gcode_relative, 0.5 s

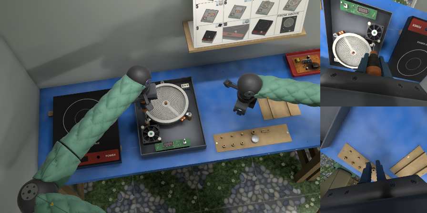R 656 -121 118, 0 0 -100, 74 -67 0, 14. L 752 265 201, 0 0 -100, 10 99 0, 29. Base. Camera 105 317 1415, 46 -8 -89, -26 -96 -5

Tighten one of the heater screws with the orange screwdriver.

T1 G91 G1 X0.3 Y0.1 Z-0.2
T2 G91 G1 X0.8 Y0.6 Z8.2 A0.0 B0.1 C2.4 S0.0
